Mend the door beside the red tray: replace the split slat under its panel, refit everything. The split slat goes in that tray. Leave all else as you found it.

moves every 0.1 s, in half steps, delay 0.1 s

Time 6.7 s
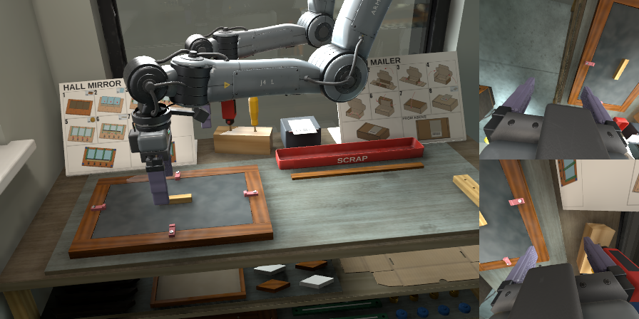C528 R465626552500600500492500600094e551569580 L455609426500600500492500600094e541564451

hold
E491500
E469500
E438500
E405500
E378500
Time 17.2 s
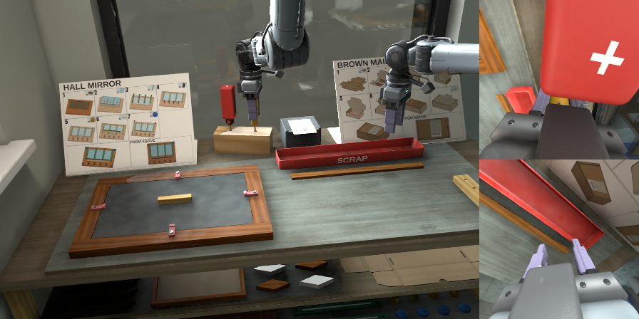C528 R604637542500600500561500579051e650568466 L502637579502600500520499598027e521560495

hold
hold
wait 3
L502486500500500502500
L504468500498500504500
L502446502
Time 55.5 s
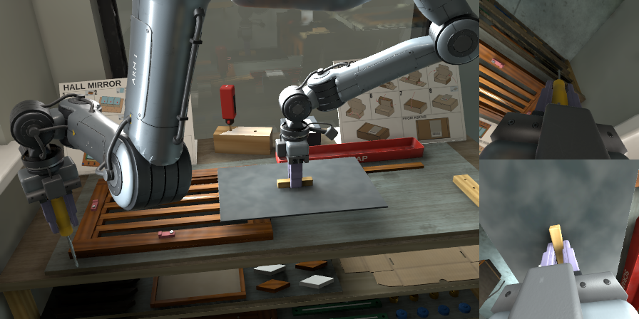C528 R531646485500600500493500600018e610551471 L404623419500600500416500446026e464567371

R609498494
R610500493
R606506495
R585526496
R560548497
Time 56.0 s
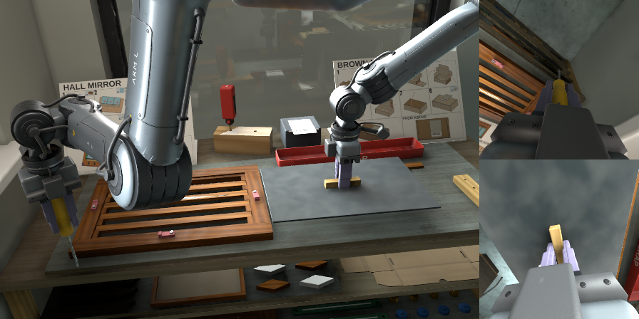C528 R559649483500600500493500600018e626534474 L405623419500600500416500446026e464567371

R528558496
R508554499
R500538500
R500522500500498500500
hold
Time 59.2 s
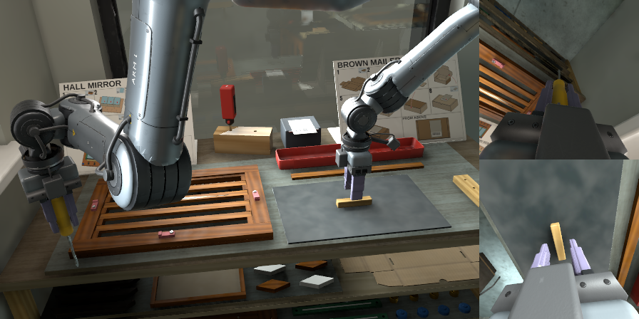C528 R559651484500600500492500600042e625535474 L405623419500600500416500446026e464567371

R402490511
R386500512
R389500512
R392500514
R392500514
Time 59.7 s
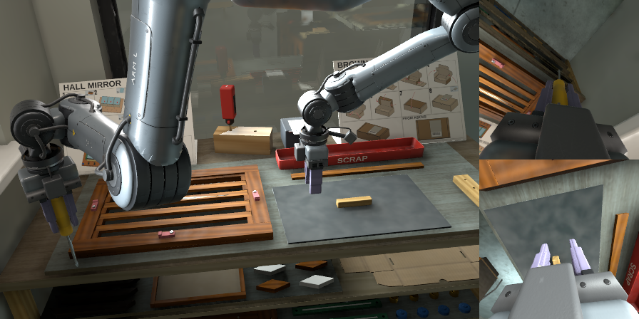C528 R531650487500600500492500600042e609552473 L405623419500600500416500446026e464567371

R390500513
R390498513
R392498511
R392500511
R390500513500502500500
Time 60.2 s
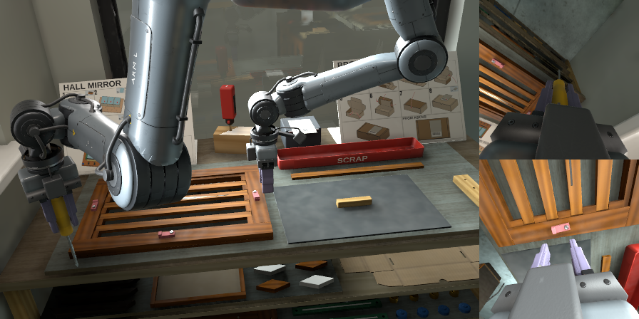C528 R501650490500600500492500600042e584565475 L405623419500600500416500446026e464567371

R392500514
R393500513
R392500514
R390500513
R390500513
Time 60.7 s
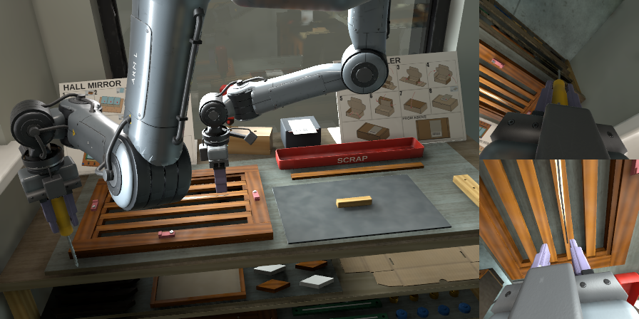C528 R471650494500600500493500600042e556570480 L405623419500600500416500446026e464567371

R393506513
R398510513
R414512511
R438510506
R470506503
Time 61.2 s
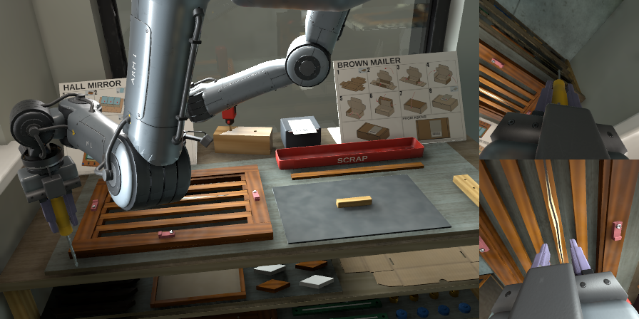C528 R446653497500600500492500600042e529565485 L404623419500600500416500446026e464567371

hold
hold
hold
R498516499
R498532499
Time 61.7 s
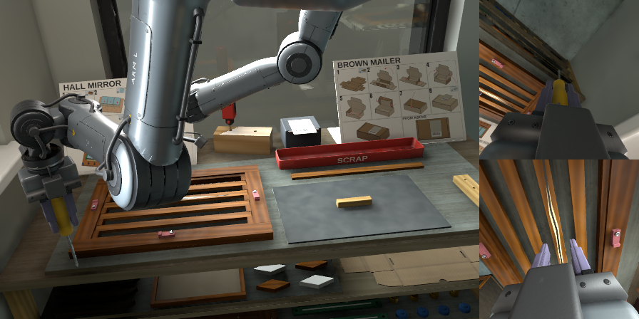C528 R445654497500600500493500600042e527564485 L405623419500600500416500446026e464567371

R498534499
R500528500500500500460
R500522500500500500460
R500516500500500500460
R500508500
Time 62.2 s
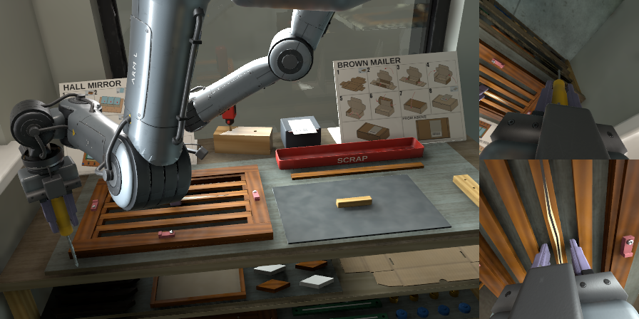C528 R445661497500600500493500600041e522562486 L405623419500600500416500446026e464567371

hold
R500500500500500500474
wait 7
R499498502
hold
hold
R499486502
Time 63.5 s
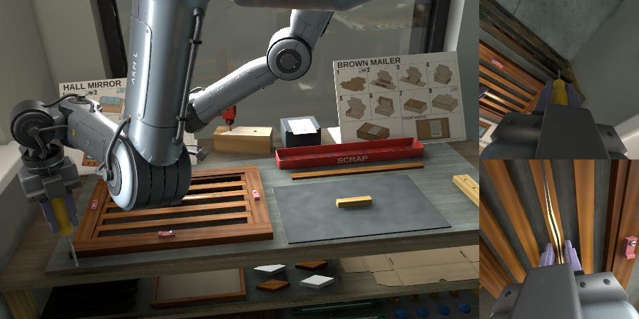C528 R445662497501600500492500600023e522562486 L405623419500600500416500446026e464567371

R499468502
R505448504
R518436506
R551452518
R585478533500500500500
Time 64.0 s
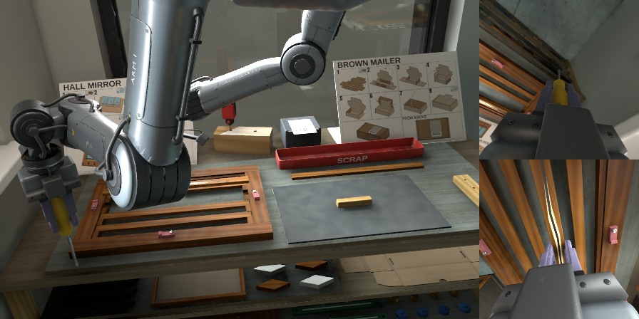C528 R449649499500600500493500600023e534566484 L404623419500600500416500446026e464567371

R602496541
R603500542
R600500540
R602502541
R602502541
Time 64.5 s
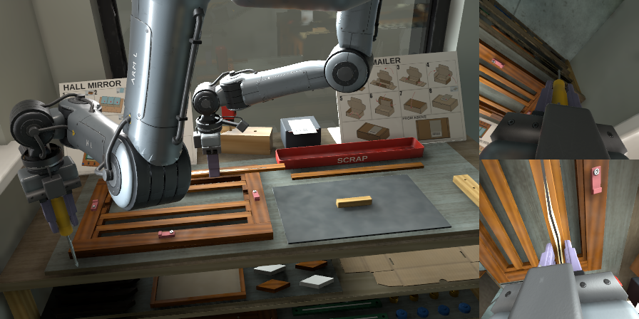C528 R477648510500600500493500600023e558570481 L405623419500600500416500446026e464567371

R600500543
R599500541
R600500540
R600500540
R600502540
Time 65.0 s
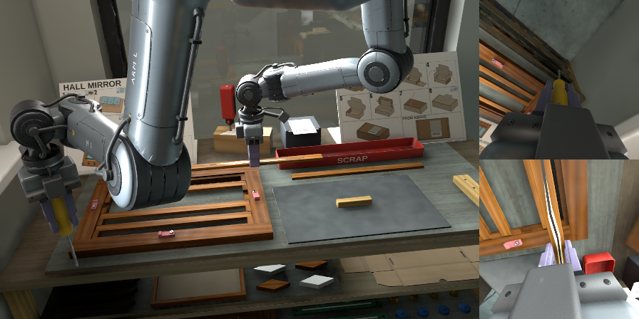C528 R505648522500600500493500600023e574568473 L405623419500600500416500446026e464567371

R599500541
R600500543
R600500543
R600500540
R598500539
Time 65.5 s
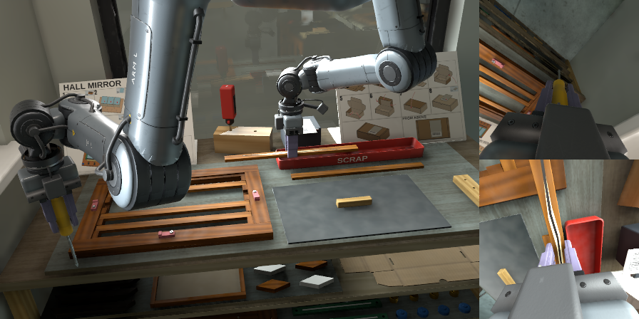C528 R533648533500600500493500600023e581566467 L405623419500600500416500446026e464567371

R600500540
R600500543
R600502543
R599508541e522494524
R597512540
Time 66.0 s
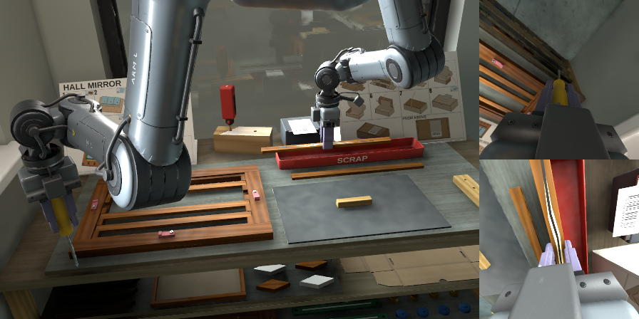C528 R560649544500600500493500600023e586565471 L405623419500600500416500446026e464567371

R580512533
R561508525
R530506513
R509502504
hold
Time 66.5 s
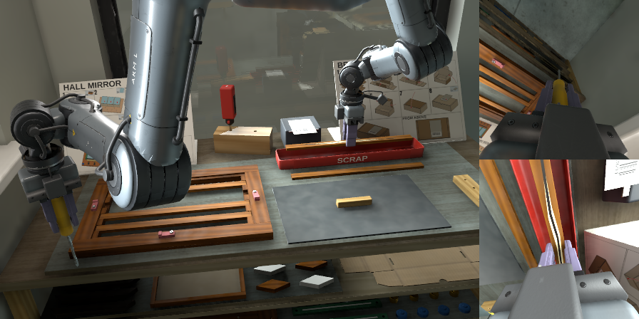C528 R574651550500600500493500600023e591563476 L405623419500600500416500446026e464567371

hold
R500516497
R499534494
R498544496
R500542500
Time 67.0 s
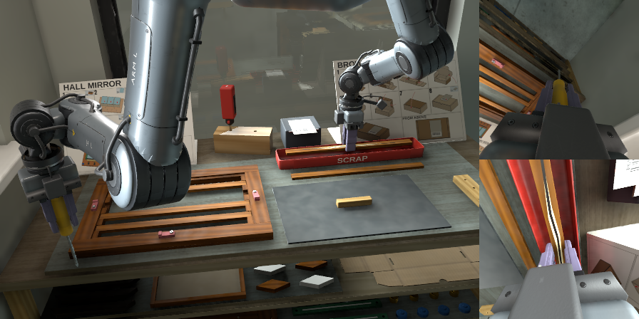C528 R574658549500600500493500600023e592562477 L405623419500600500416500446026e464567371

R502530501
R500520500500500500510
R498510499500500500507
R500504500
hold
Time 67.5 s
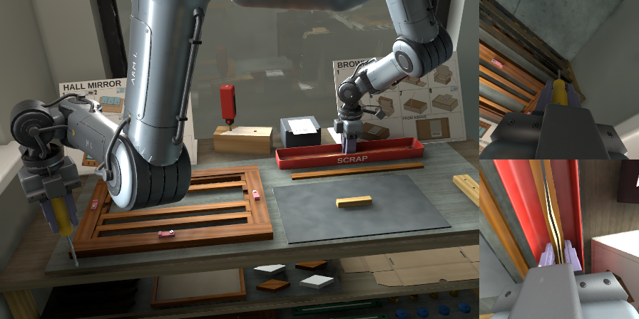C528 R574663549500600500493500600030e592562479 L404623419500600500416500446026e464567371

R500500500
hold
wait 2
R500480500
R500462500
R500452500e492504481
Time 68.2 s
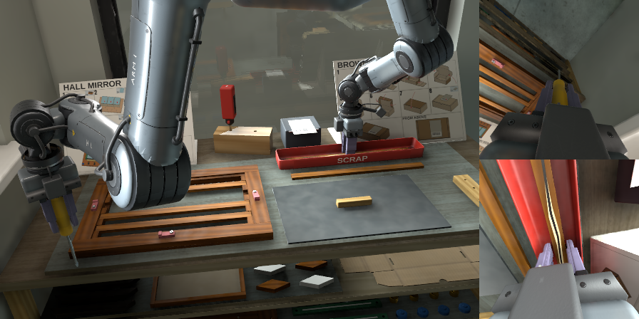C528 R574659549500600500493500600030e592562477 L405623419500600500416500446026e464567371

R499452494499500502511
R502464471
R505482444
R507498420
R505508414500500500500
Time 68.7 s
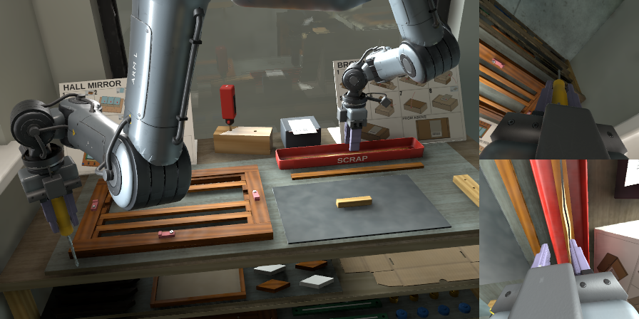C528 R575651538500600500493500600041e593561465 L405623419500600500416500446026e464567371

R505516429
R503520450
R501514476
hold
R500500500
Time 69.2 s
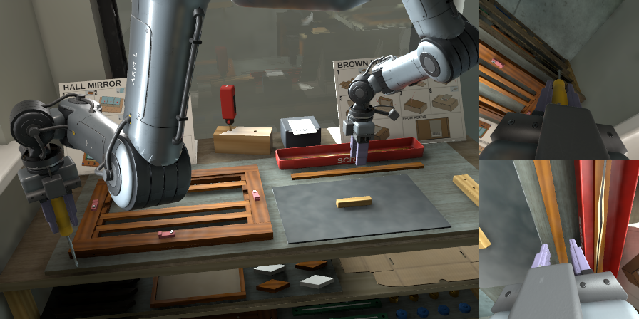C528 R575654527500600500493500600041e596558455 L405623419500600500416500446026e464567371

hold
R500502500
R500518500
R499532502
R500536500
R500530500500500500460
